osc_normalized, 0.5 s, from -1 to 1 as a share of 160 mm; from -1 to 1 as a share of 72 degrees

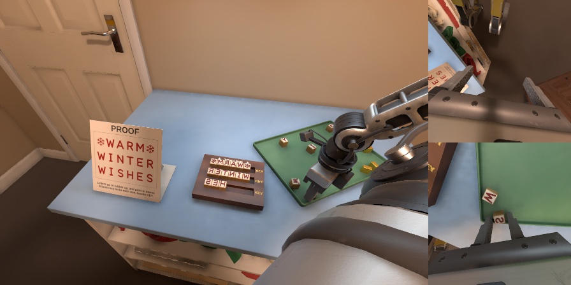R 169 -431 31, 0 0 -100, 2 -100 0, 32. L 283 189 277, 0 0 -100, 0 100 0, 110. Base. Head -37 43. Camera 106 -50 474, 58 -44 -68, -61 -79 0

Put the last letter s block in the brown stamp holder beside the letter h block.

[0.000, 0.000, 0.000, 0.000, 0.000, 0.000, 0.78, 0.000, 0.000, 0.000, 0.000, 0.000, 0.000, -1.00, 0.000, 0.000, 0.000, 0.000, 0.000]
